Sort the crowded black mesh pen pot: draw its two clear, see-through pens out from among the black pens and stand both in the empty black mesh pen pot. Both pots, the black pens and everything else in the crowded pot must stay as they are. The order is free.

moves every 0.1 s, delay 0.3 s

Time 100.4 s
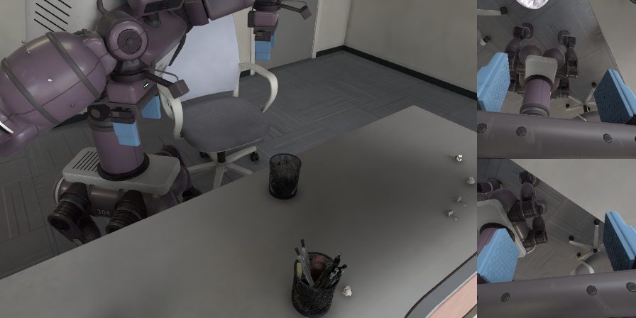C536 R452590399501600500480500402094e382579362 L519581485500600499480499402094e536548569

hold
R504501498e500495500
R510504495499499499488e500488501
R522508489497497499500e508482499
R536514483495496498477e519481496
R549518478494495497500e528482493
R556520474494494496477e534482493
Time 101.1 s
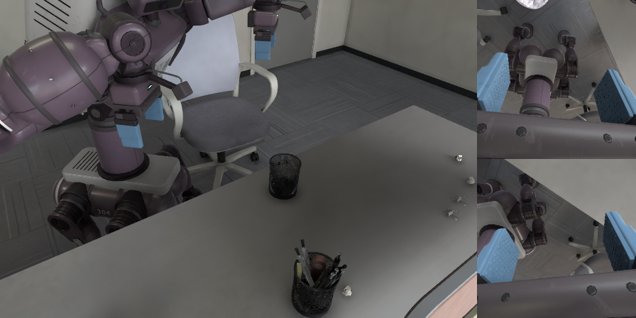C536 R456591397501600498481499402094e382575362 L519581485500600499480499402094e536548570

R558520473493494496500e537479494
R559521472493494496489e540478496
R560522472492494496500
R560521472492493495489
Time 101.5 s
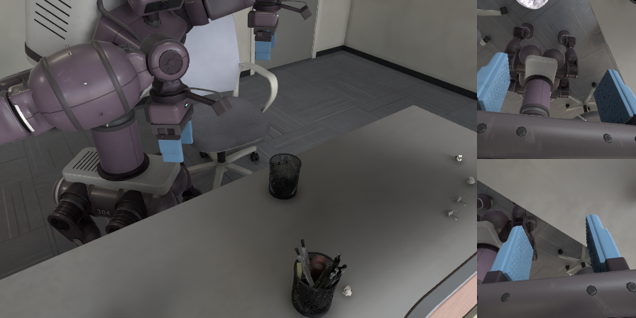C536 R474597389505600492488492401060e391569360 L519581485500600499480499402094e536548569

R559521472492493495500
R560521472493493495489
R558522473493494496500
R553522475494495496496
